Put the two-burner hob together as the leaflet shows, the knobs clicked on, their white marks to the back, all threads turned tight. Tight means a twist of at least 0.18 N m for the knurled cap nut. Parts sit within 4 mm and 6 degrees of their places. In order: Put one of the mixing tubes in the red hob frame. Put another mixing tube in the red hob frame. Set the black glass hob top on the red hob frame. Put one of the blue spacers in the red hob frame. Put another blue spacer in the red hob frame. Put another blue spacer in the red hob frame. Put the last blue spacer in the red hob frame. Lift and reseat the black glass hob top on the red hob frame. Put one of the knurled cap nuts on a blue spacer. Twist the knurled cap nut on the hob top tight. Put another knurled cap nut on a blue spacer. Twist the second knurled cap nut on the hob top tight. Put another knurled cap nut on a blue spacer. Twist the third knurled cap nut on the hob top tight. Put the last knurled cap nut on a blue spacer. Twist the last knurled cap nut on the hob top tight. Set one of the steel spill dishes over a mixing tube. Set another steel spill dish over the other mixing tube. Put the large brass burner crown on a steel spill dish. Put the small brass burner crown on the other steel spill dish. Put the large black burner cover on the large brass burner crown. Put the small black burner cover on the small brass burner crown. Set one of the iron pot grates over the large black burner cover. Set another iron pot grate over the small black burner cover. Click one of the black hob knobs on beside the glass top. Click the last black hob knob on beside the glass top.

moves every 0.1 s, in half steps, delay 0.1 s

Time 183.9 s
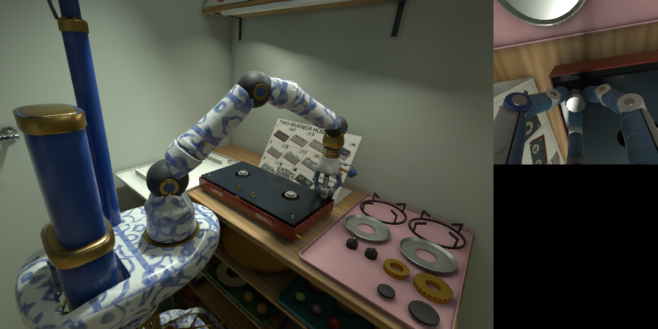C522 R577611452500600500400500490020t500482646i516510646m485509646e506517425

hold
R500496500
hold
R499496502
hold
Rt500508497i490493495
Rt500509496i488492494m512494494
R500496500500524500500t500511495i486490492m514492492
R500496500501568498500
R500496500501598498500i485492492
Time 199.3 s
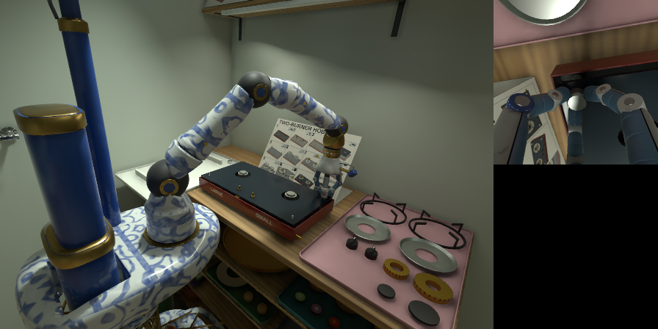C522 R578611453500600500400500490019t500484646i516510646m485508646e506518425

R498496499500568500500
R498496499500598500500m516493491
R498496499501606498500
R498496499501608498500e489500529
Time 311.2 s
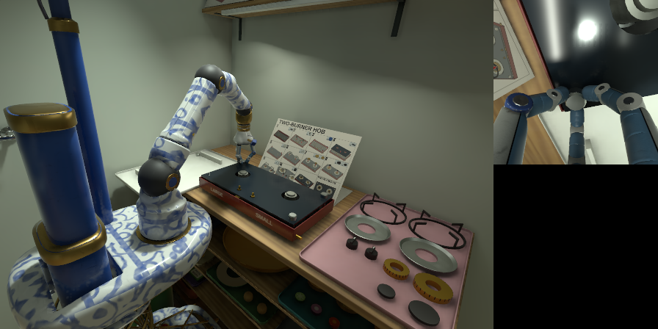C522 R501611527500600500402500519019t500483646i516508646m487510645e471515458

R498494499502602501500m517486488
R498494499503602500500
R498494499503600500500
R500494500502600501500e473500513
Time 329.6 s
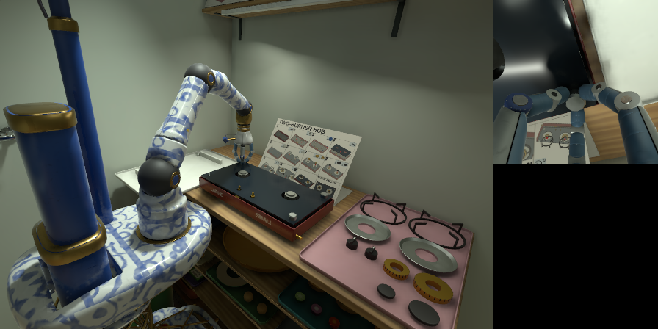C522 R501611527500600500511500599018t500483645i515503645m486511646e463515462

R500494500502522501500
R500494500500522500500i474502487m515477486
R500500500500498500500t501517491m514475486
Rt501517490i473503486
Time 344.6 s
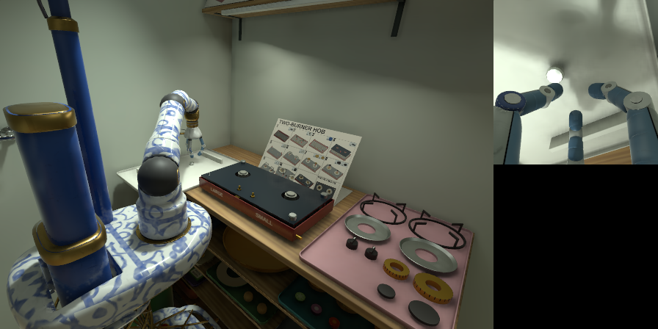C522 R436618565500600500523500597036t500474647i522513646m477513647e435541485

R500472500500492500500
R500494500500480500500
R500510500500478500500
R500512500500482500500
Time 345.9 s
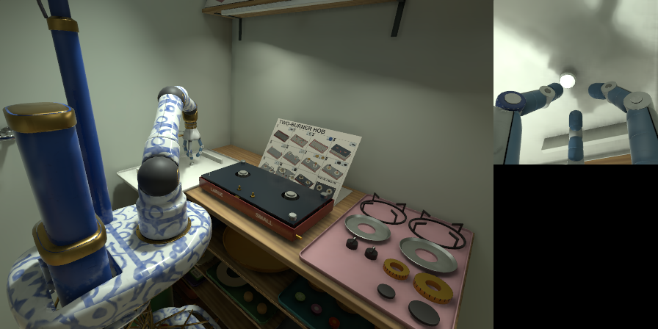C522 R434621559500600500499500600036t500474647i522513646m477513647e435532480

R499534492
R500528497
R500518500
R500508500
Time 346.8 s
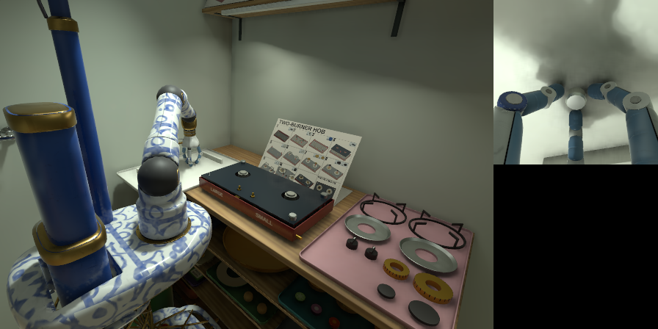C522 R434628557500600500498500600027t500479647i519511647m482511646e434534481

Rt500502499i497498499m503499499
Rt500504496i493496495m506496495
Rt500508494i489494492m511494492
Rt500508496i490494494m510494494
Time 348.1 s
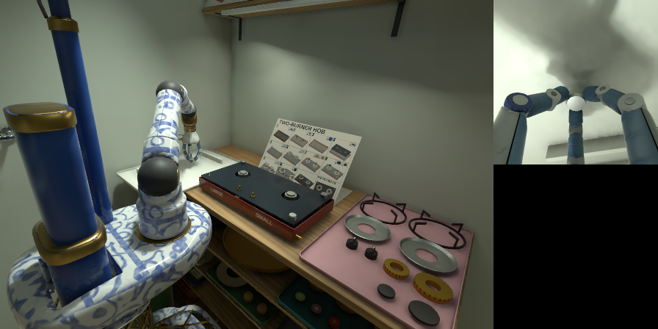C522 R436620552500600500491500600021t500482646i516509646m484509646e437524474

R542468422497466500500t500506498i493496497m508495496
R544470419497466500500t500507497i492495496m509494495e520438438
R544470419497466500500i491495496
R543470417497466500500
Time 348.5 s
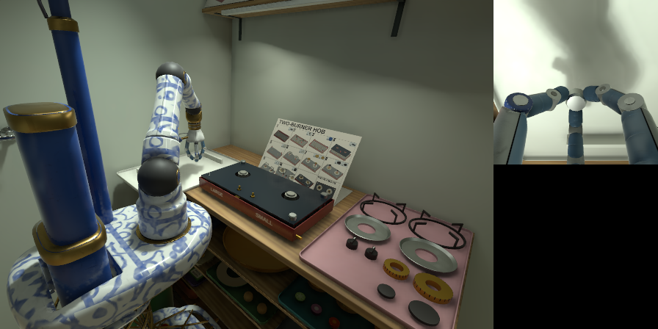C522 R446613535500600501467499594020t500482646i516509646m484509646e442510461

R546470417498466499500
R546470417498466499500
R544470419496466499500
R543472420496466499500
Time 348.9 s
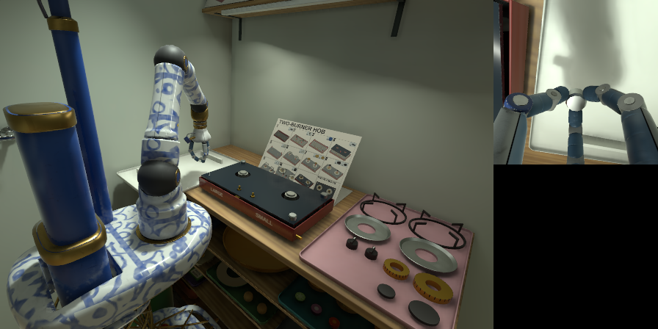C522 R457605515500600501441499580020t500482646i516509646m484509646e447500445

R542472422498466499500
R538476431498468499500
R530486445497474500500
R520502462497484500500
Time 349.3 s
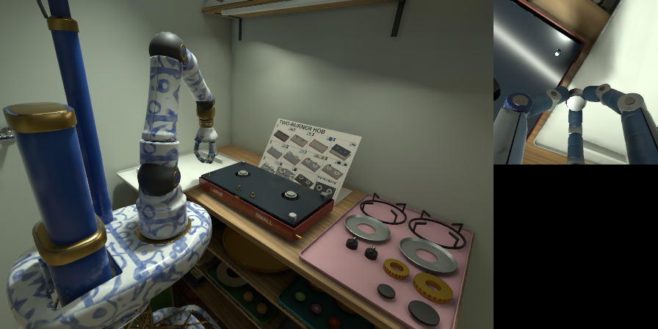C522 R465600500500600501423499564020t500482646i516509646m484509646e448495431

R512514477
hold
R501504498
R500500500498500499500
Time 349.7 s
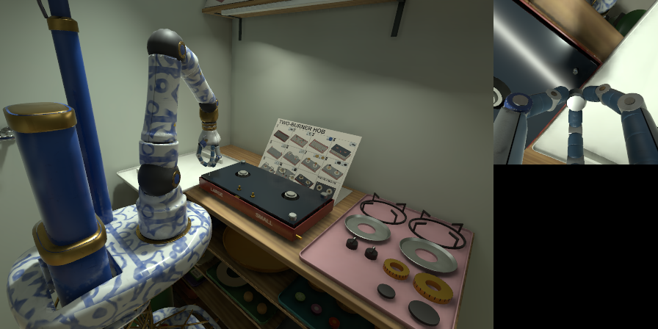C522 R466602497500600500422500562020t500482646i516509646m484509646e448495430

hold
hold
R499504487498500499500t500509496i489494495m511494495
R498510476497500498500t500512494i485492492m515492492
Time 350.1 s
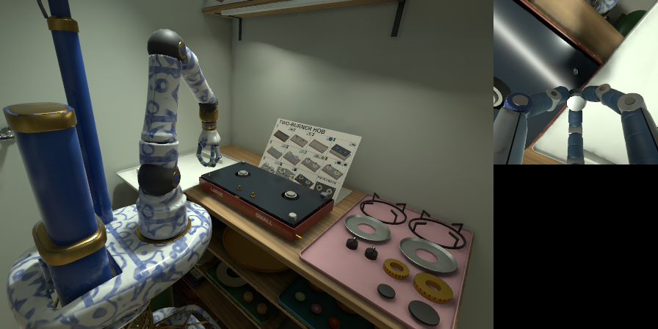C522 R466603496501600499422501562020t500482646i516509646m484509646e448495430

R497512473496500499500i485491492m515491491
R496512478496500499500t500512494
R498512486
R499512494i485492492
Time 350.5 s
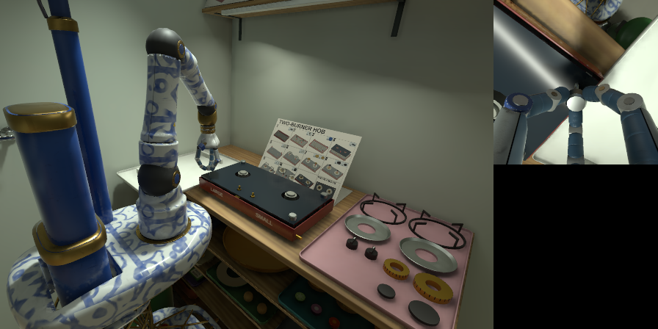C522 R466605491501600497422503562019t500483646i516509645m485509645e448495429

hold
hold
hold
R500502500
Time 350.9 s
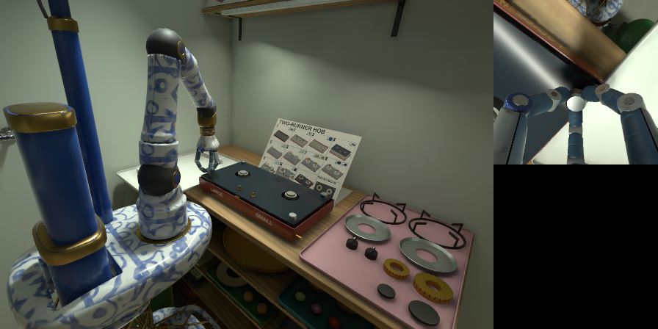C522 R466607491502600497422503562019t500483646i516509645m485509645e448495429

R500504500
R500506500
R502506501
R502508501
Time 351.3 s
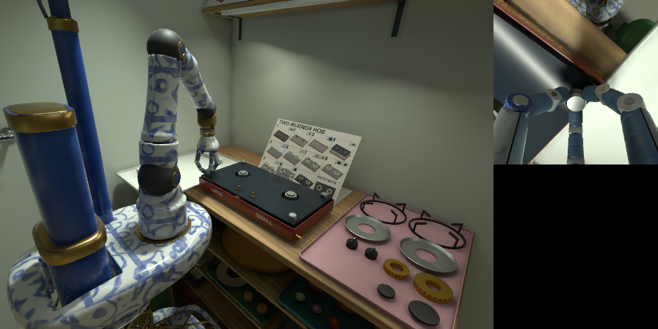C522 R466608491501600497422503562019t500483646i516509645m485509645e448495430

R500508500
R500508500
R500508500
R500508500
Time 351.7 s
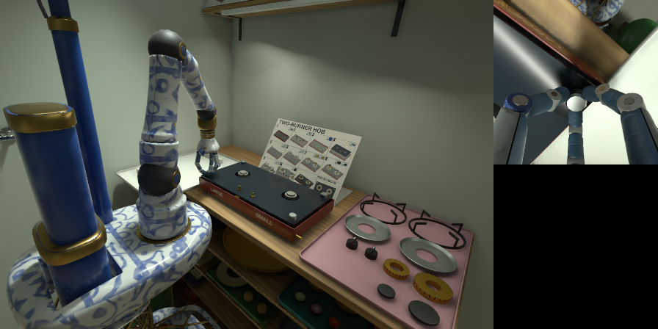C522 R466610491501600497422503562019t500483645i516508645m485509645e448495432

R500500500
hold
Ri485493492
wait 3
R500500503504500501500t500510496i487495494m512492494
R500500503508508503500
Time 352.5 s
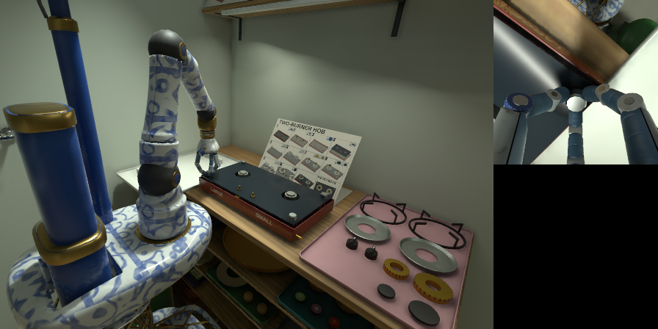C522 R466610491501600498422502562019t500483646i516509645m485509645e448495431

R500500503506544502500t500511495i486495493m513491493
R500500503502584501500t500512494i485494493
R500500503502602501500
R500500503503606500500i485495493
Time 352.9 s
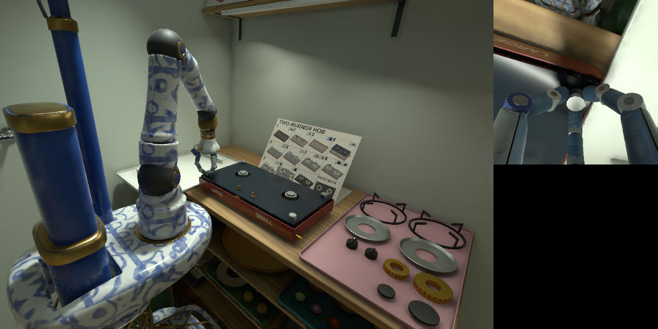C522 R466610491500600499464500593019t500482646i516508645m485508645e448495430

R500500503503606500500
R500500503502604501500
R500500503502606501500
R500500503502606501500
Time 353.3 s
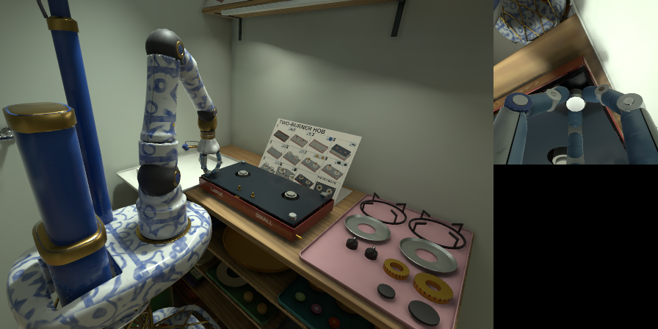C522 R465610491500600500543500590019t500482646i515509645m484508646e447495431

R502500501502604501500
R502500501503604500500
R502500501501606498500
R502500501500606500500i487494494m515492492
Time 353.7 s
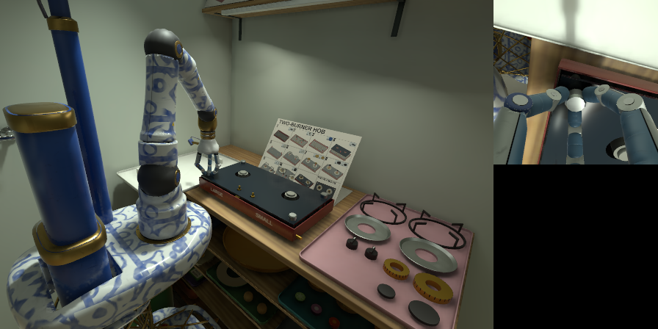C522 R466610491500600500598500522019t500483645i515509645m484508646e446495431

R502500501502604501500
R500500500502604501500
R500500500502606501500e486500505
R500500500500604500500
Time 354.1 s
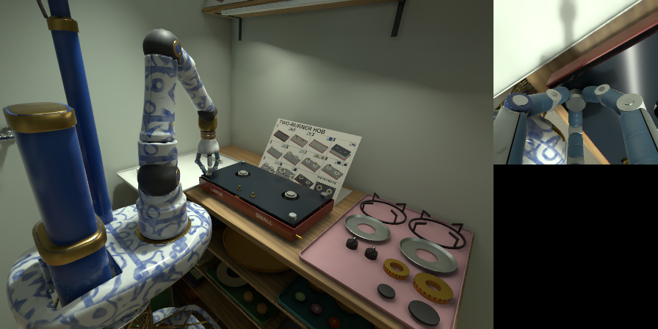C522 R466610491500600500583500444019t500483645i515509646m484509646e444495431

R500500500500604500500
R500500500500604500500
R500500500500602500500
R500500500500596500500t500508497i489495495m511493494
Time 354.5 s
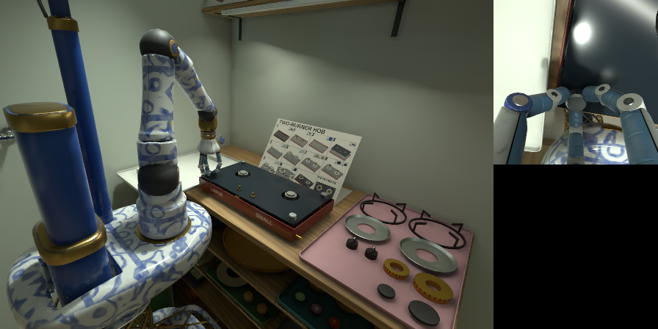C522 R466610491500600500528500404019t500483645i515509646m484509646e442495432

R500500500500560500500t500503499i496498498m504497498
R500500500500520500500t500499500i501500500m499500500
Rt500499500i501501500m499500500
Rt500498500i501501500m498501500
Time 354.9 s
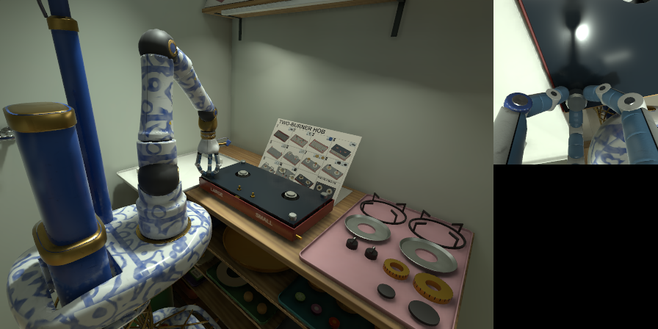C522 R466610491500600500501500400024t500481646i518510646m482510646e442495432

Rt500498500i501501500m498501500
Rt500496500i503502500m496502500
Rm497501500
Rm498501500
R500500500t500498500i502501500m498501500
R500500500500492500500t500498500i502501500
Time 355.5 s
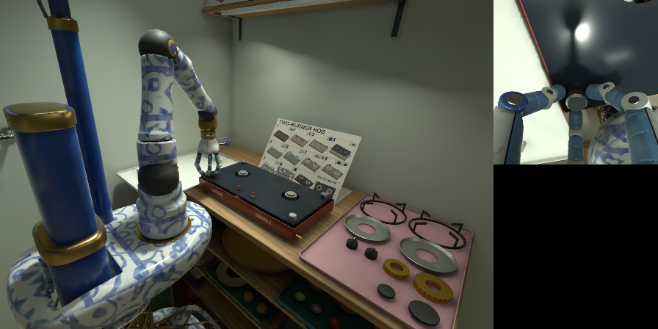C522 R466610491500600500501500400031t500477646i520512646m479512646e442495432

R500500500500454500500
R500500500500412500500t500498501
R500500500500396500500
R500500500500394500500
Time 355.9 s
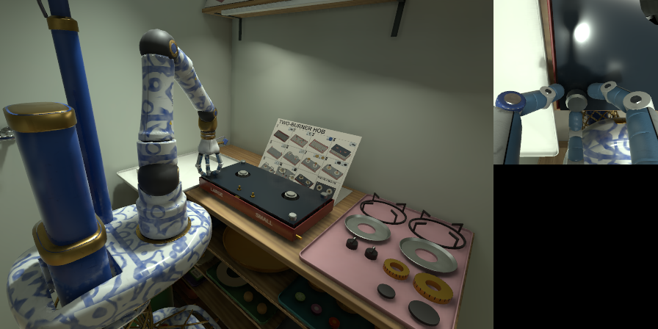C522 R466610491500600500545500411034t500475646i522512646m478512646e443495432

R500498500500392500500
R500498500500392500500
R500500500500392500500
R500500500498392499500
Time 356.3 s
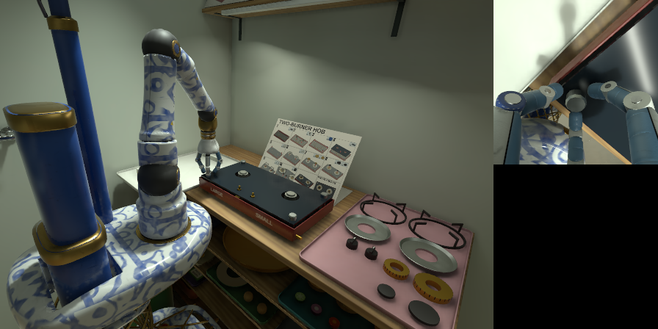C522 R466610491500600500599500484035t500474647i522513646m478512646e445495431

R500500500500392497500
R500500500500392500500
R500500500500394500500
R500500500498394499500
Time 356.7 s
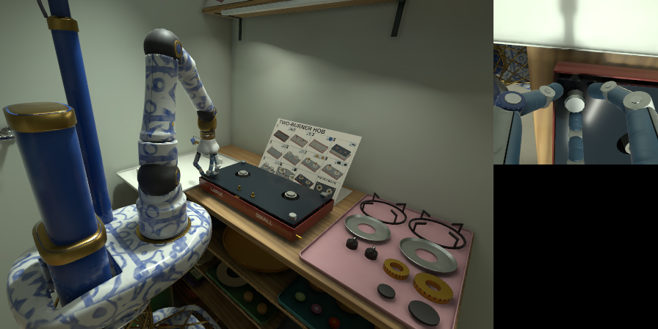C522 R466610491500600500584500554035t500474647i522513646m478512646e446495431

R500500500498392499500
R500500500498392499500
R501498498498392499500
R501498498497392500500
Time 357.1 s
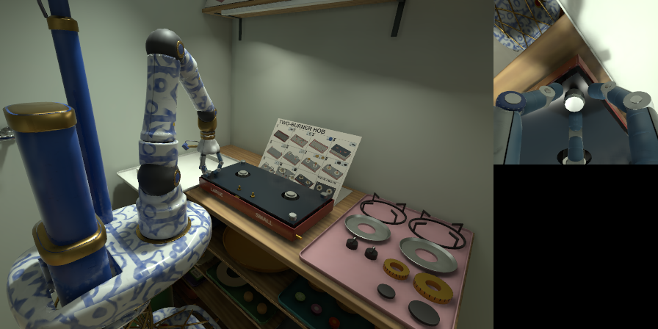C522 R466610491501600500517500599035t500474647i522513646m478512646e448495430

R500500500497392500500
R499500502500392500500
R500500500500392500500
R501500498498392499500
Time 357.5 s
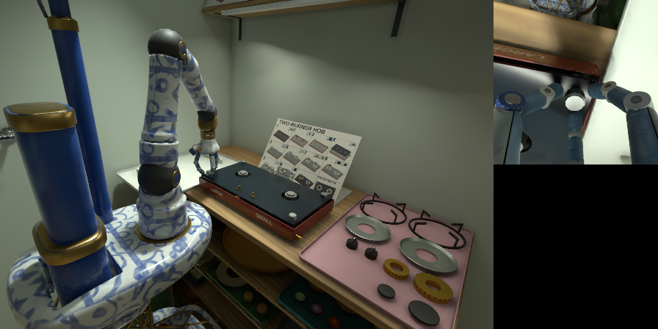C522 R465610491500600500438500578035t500474647i522513646m478512646e449495430

R500500500498394499500
R500500500498394499500
R500500500498392499500
R500500500500392500500
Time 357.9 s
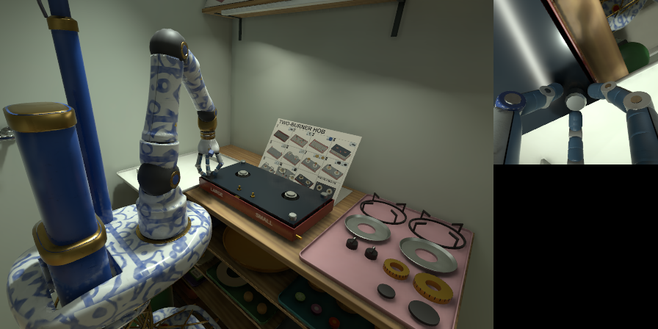C522 R466610491500600500400500507035t500474647i522513646m478512646e450495430

R500500500500392500500
R500498500498392499500t500503500i498499501m501499501
R500498500498392499500t500509500i493496501m506497501
R500500500500400500500t500513500i490494500m510495500e498502499
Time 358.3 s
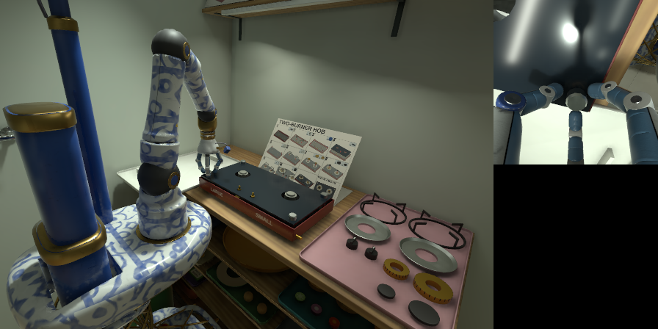C522 R465610491500600500428500431033t500476647i522512647m478512647e452495430

R501500498500438500500t500509500
R500500500500480500500t500504498i494496497m506497497
Rt500508495i489493493m511494494
R500500500500500500500t500509494i488492492m512494493
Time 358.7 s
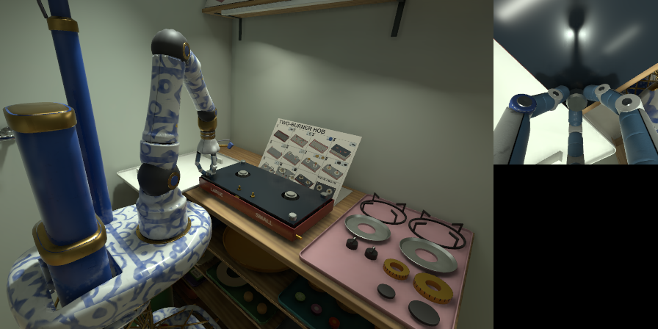C522 R466610491500600500459500409021t500483647i516510648m484509647e451495430

Ri489492493m511495494
Rt500508496
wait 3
R500496500
hold
hold
R502496501500546500500
R502496501500592500500
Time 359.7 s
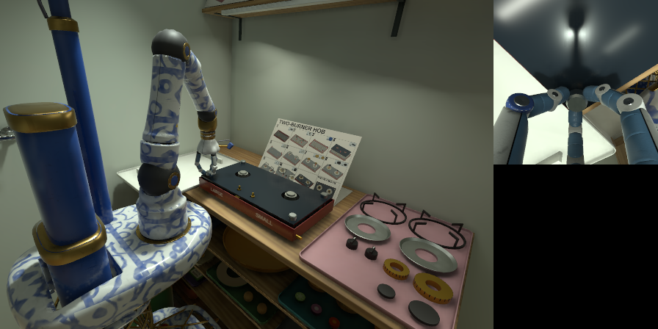C522 R466610491500600500454500411020t500483646i516509646m484509646e451495430

R500496500502608501500i488492493m511494494
R500496500503608500500t500509495i486491492m512493493
R500496500500606500500t500511495i484491491m513492493
R500496500502608501500t500512494i483491490m514491492
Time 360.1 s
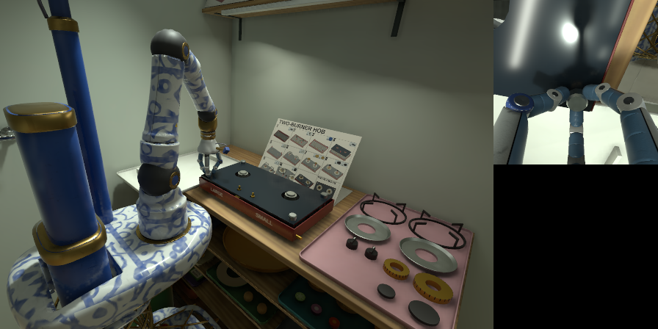C522 R466610491500600500404500473020t500483646i517508646m486509646e450495430

R500496500502608501500i482491491m513492493
R500496500502608501500
R500496500500608500500
R497496500500608500500
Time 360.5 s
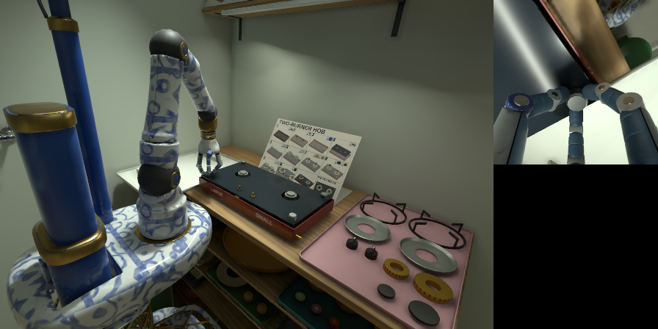C522 R466610491500600500421500562019t500483646i517508647m486509646e449495430

R499496502502608501500
R499496502502608501500
R499496502502610501500
R499496502503608500500
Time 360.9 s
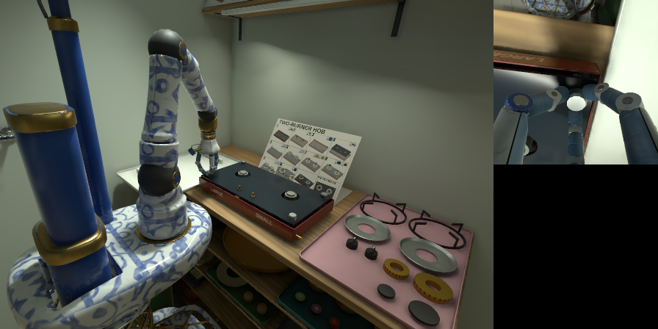C522 R466610491500600500483500598019t500482646i517507647m485508646e448495431

R499496502503608500500i483493491m513493493
R499496502502608501500
R500496503502608501500e488500503
R500496503502608501500
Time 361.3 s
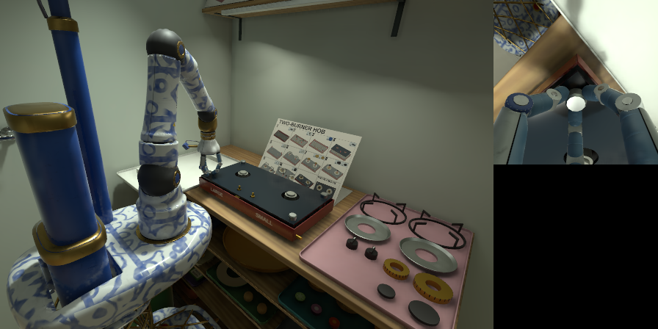C522 R466610491500600500562500579019t500482646i516508646m485508646e446495431

R500496503502608501500
R500496503500608500500
R500496503500608500500
R500496503503608500500i485491491m515494492
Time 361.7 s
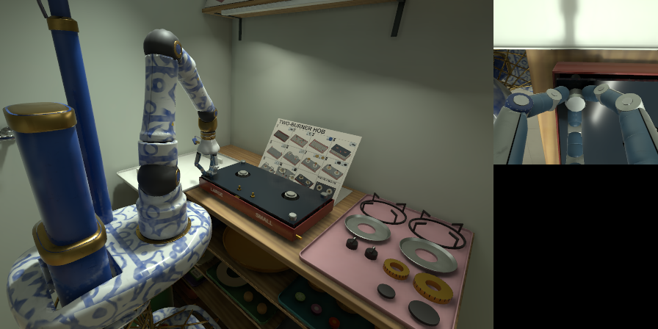C522 R466610491500600499600500507019t500482646i515509646m484508646e445495432

R500496503503608500500
R500496503502608501500
R502496501500608500500
R502496501500608500500
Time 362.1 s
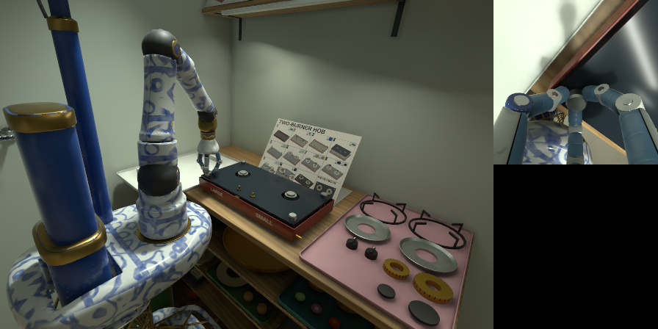C522 R466610491500600500572500431019t500483646i516509646m484508646e444495432

R502496501502608501500
R502496501503600500500t500509496i488492493m511494494
R500496500501562498500t500503499i496497498m504498498
R501496498500522500500t500499500i500501500m499500500
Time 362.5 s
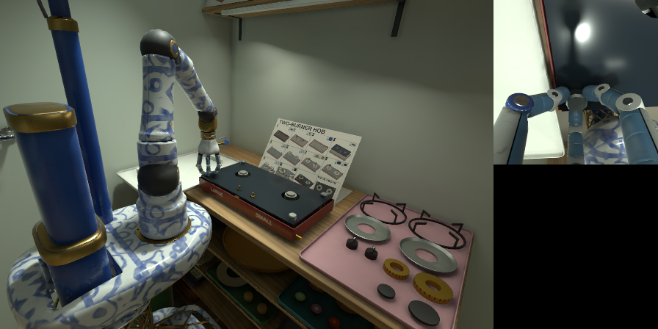C522 R466610491500600500505500400019t500483646i516509647m484509646e443495432

Rt500499500i501501500m499500500
Rt500498500i501501500m498501500
Rt500498500i502501500m498501500
Rt500494500i505503500m495503500
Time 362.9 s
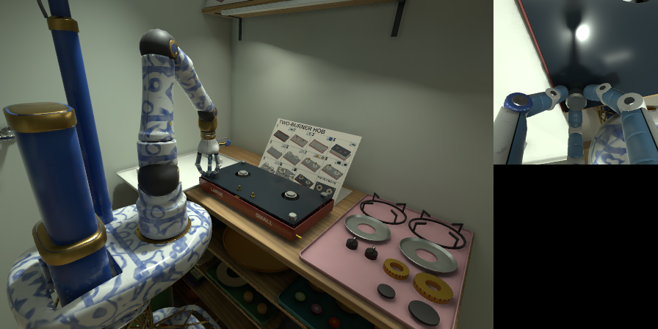C522 R466610491500600500500500400024t500480647i518510647m482510647e443495432

Rm496503500
hold
hold
R500500500500492500500
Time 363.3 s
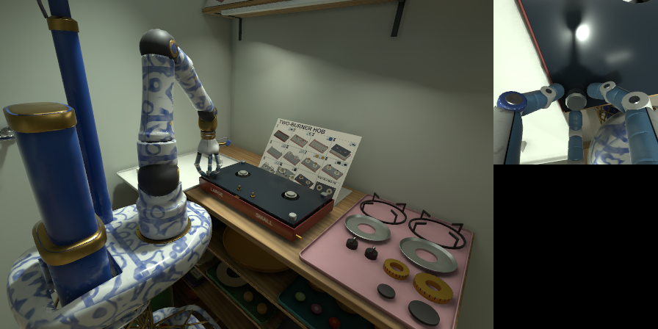C522 R466610491500600500501500400035t500475647i522512647m478513647e443495432

R500500500498452499500
R500500500498412499500
R500498500500396500500
R500498500500394500500
